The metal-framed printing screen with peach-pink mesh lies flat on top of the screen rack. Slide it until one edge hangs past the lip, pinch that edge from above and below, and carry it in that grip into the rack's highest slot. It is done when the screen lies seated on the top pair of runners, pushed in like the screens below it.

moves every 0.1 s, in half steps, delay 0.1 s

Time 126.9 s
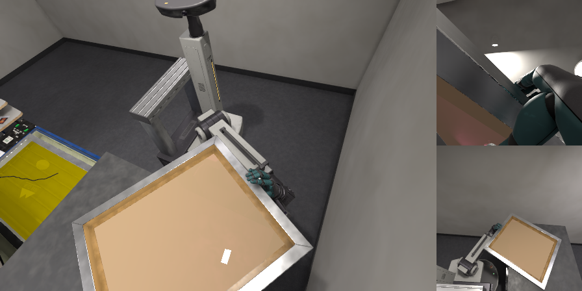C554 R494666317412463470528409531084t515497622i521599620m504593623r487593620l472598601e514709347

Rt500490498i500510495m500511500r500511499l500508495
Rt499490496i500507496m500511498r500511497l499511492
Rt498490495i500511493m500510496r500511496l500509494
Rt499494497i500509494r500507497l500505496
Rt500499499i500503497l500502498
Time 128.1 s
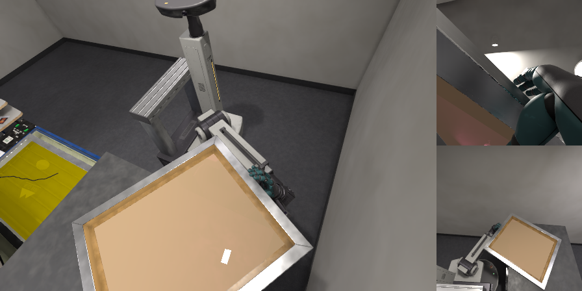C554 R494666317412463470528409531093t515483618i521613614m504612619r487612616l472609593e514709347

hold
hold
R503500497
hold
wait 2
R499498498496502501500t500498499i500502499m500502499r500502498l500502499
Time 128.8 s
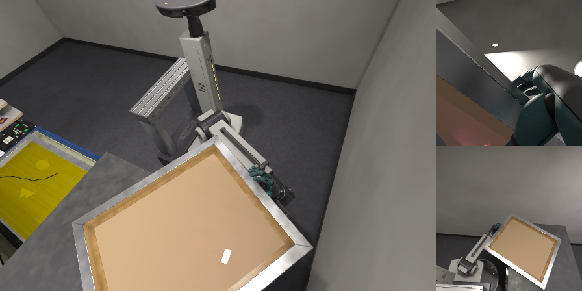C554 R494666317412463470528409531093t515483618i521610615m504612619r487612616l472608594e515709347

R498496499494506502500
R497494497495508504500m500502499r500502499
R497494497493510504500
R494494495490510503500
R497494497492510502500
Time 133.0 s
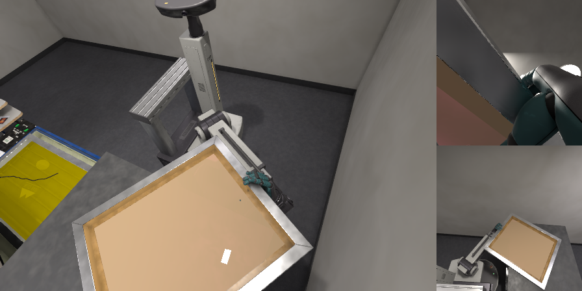C554 R492663317411457484536414536075t515492622i521597621m504566623r488567620l472581606e513709339

Ri500499500m500495500r500494500l500495501
Ri500496501m500495500r500494500l500495501
Ri500497501m500495500r500494500l500501500
Ri500503499m500495500r500494500l500501500
Ri500503499m500495499r500494500
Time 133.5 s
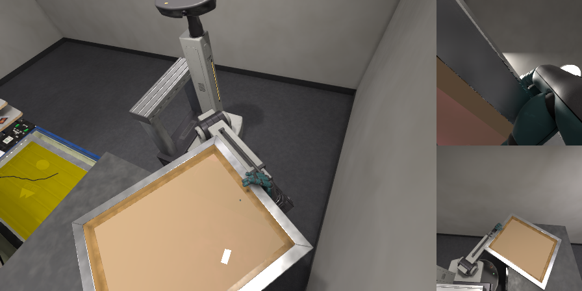C554 R492663317411457484536414536070t515492622i521596621m504558623r488557620l472577607e513709339

Ri500498501m500495500
Ri500497501
Ri500502499r500499499
Ri500501500
Ri500497501
hold
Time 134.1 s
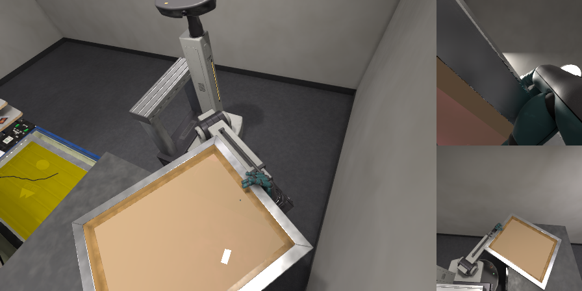C554 R492663317411457484536414536068t515491622i521598621m504551623r488552619l472578607e513708339

Ri500495501
Ri500495501
hold
Ri500496501
Ri500494501
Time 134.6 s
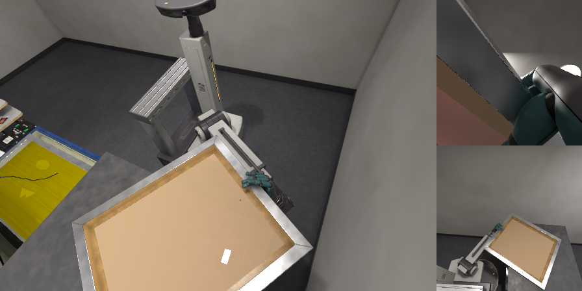C554 R492663317411457484536414536064t515491622i521590622m504551623r488552619l472578607e513709339

Ri500494500
hold
hold
Ri500496500
Ri500493500
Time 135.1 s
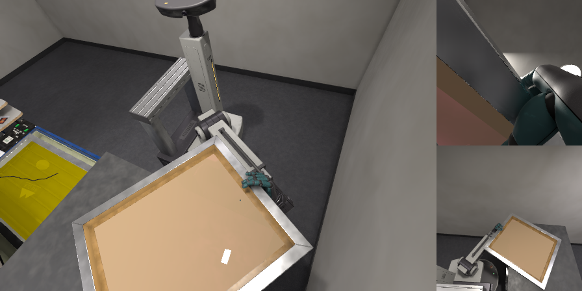C554 R492663317411457484536414536061t515491622i521583623m504551623r488552619l472578607e513709339

hold
Ri500495500
Ri500495500
hold
Ri500496500
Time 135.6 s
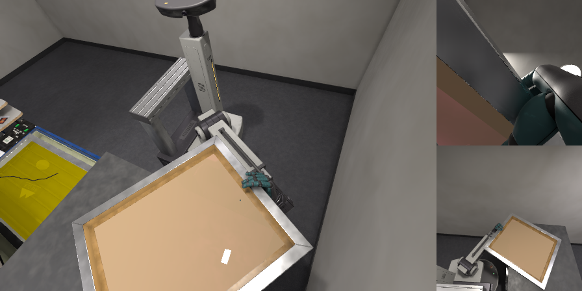C554 R492663317411457484536414536057t515491622i521575623m504551623r488552619l472578607e513709339

R501494498501500498500i500496500
R501486498503500497500i500496500
R499478498505500494500i500496500
R498468499504500493500t501499500i500496500
R495456497505500490500i500496500
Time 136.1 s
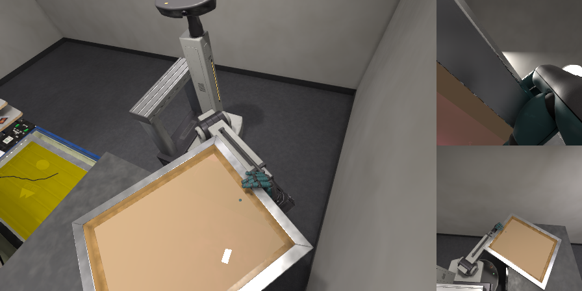C554 R492661316410460483533412533056t514489621i521569623m504551623r488552619l472578607e513706340

R494450495507500488500i500496500
R493444496506500486500i500496500
R493440496506500486500i500495499
R490436495507498488500i500495499
R490438495505498488500
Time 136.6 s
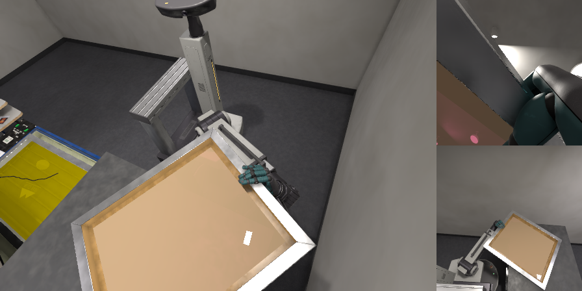C554 R490649315406470481524407528054t514488621i521562623m504551623r488552619l472578607e516693341

R490446495505500490500i500499500
R492456494504500491500
R494466495502500493500
R497474497503500495500i501497499
Ri501496499
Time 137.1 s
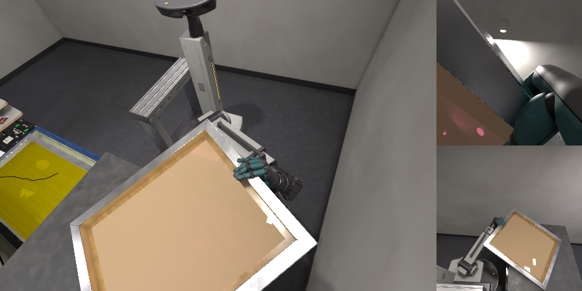C554 R488636314405477480518404524053t514488621i521559622m504551623r488552619l472578607e516680341

R499494498i500498499
R499498498499500496500i500503501
hold
hold
Ri500499500
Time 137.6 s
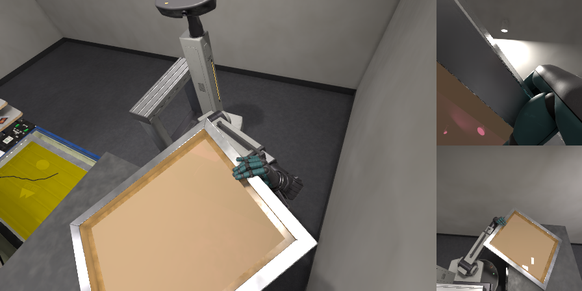C554 R488635313405478480517404523052t514488621i521559622m504551623r488552619l472578607e516679341

R502496499i500496499
Ri500495499
Ri500496499
R500498500i500497499
Rt501508502m500498499
Rt501523503i499492497m500494497r500498499l501499500
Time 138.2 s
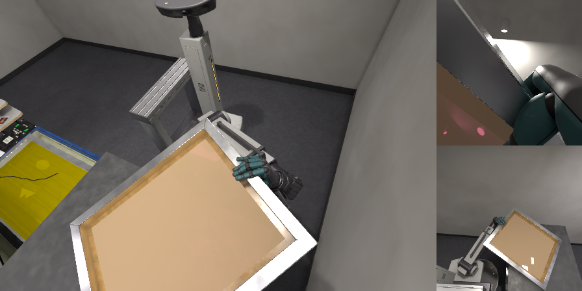C554 R488635313405478480517404523050t514488621i521554621m504551623r488552619l472578607e516679341

Rt502538501i499486494m500490495r501497499l501498500
Rt502540499i499485493m501491495r501497499l500498500
Rt503539497i498489495m501492497r501496498l500493501
R502488501i499494497m501494498r501494498l500492501
R502474501t504539496m500496499l501495500e498480499
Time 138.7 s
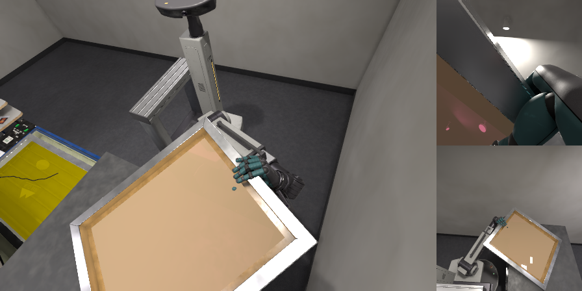C554 R487635313404481479514404522030t513498624i520543617m505542619r488552619l472575607e517678341

R502458499t504539496m500498499r500497499l501500500e497466497
R502444499l501500500e494454495
R502456501r500496498l500498500e494466495
R502462501t506540497l500498500e493470498
R502460501i501495498l500497500e491470496
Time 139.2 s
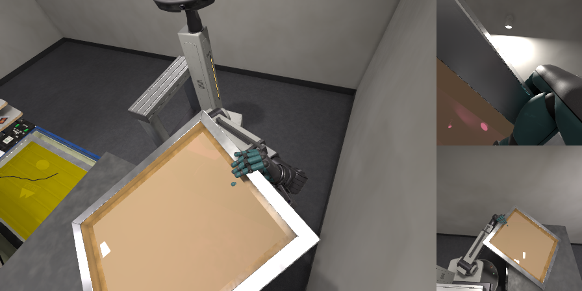C554 R487626313404484479512403521032t512496624i519543616m505542620r488551619l472575608e518668341

R502456501t507540497l500496500e490470493
R502458501e490472495
R502456501t510542497i501491496m500498499r500497499e488472493
R502456501e486472496
R502460501e484476494
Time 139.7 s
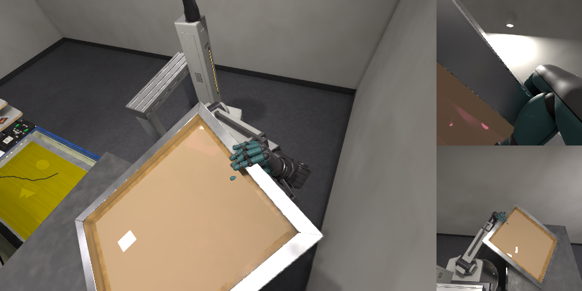C554 R487616313403486479510403521036t510493623i519545618m505542620r488550619l472572608e518657341

R502470501493500519500t513543497i499492496m500499500r501497499l499498500e482488497
Rt515544497
R501494502
R500494500492500521500t517545497i497495497m501499499
R500492500490500524500
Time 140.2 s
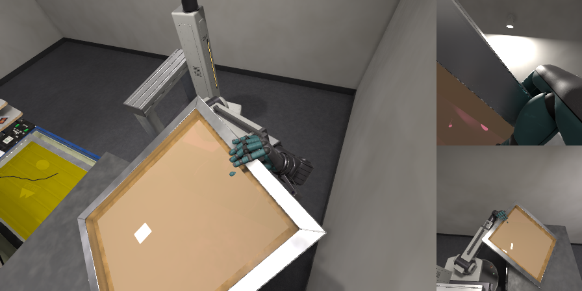C554 R488611313403485479510403520037t509491623i523544617m504542621r488551619l472572607e518652341

Rt519545498i498494497
R498490501491500519500t519545497i501491496m500497498
R496482499
R493472498492500515500t521546497m500498499l499498500
R490462495493500512500m500499500
